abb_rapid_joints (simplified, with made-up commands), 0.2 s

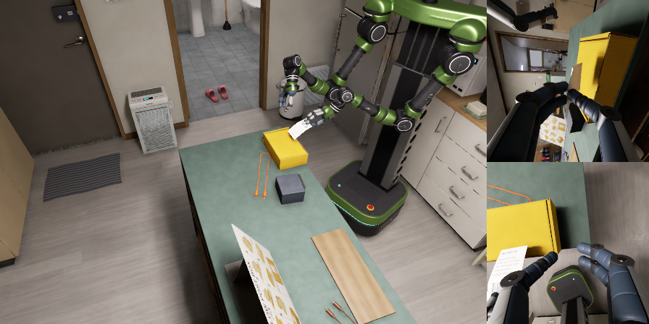R joints 22 22 114 46 -111 112, 579 -340 1026, 27 -7 -96, -38 -92 -4, 29, tips 0 -24 146, 12 22 146, -12 23 147. L joints -49 13 105 -17 -86 26, 556 -182 1002, 91 -33 -24, -23 8 -97, 0, tips 0 7 145, 12 -7 146, -12 -6 147. Torso joints 613. Base. Camera 1697 704 2064, -45 -57 -69, -77 63 -2
T_ROB_R: MoveAbsJ [22.4,22.1,113.6,46.0,-111.0,111.6], v10, fine, tool0;
T_ROB_R: g_MoveTo 29.4;
T_ROB_R: Set_thumb [0.0,-23.9,145.5];
T_ROB_R: Set_index [11.5,22.2,146.3];
T_ROB_R: Set_middle [-11.5,23.0,146.8];
T_ROB_L: MoveAbsJ [-49.4,12.7,105.3,-17.0,-85.6,25.9], v10, fine, tool0;
T_ROB_L: g_MoveTo 0.0;
T_ROB_L: Set_thumb [0.0,7.4,144.8];
T_ROB_L: Set_index [11.5,-7.3,146.2];
T_ROB_L: Set_middle [-11.5,-5.8,146.7];
Set_torso [612.7];
Set_base [0.0,0.0,0.0];

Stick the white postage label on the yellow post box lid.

T_ROB_R: MoveAbsJ [22.4,22.1,113.5,46.0,-110.9,111.6], v10, fine, tool0;
T_ROB_R: g_MoveTo 29.5;
T_ROB_R: Set_thumb [0.0,-24.1,145.6];
T_ROB_R: Set_index [11.5,22.5,146.4];
T_ROB_R: Set_middle [-11.5,22.5,146.4];
T_ROB_L: MoveAbsJ [-47.6,14.9,101.0,-16.2,-81.7,24.1], v100, fine, tool0;
T_ROB_L: Set_thumb [0.0,2.5,142.8];
T_ROB_L: Set_index [11.5,-3.9,145.1];
T_ROB_L: Set_middle [-11.5,-1.8,145.1];
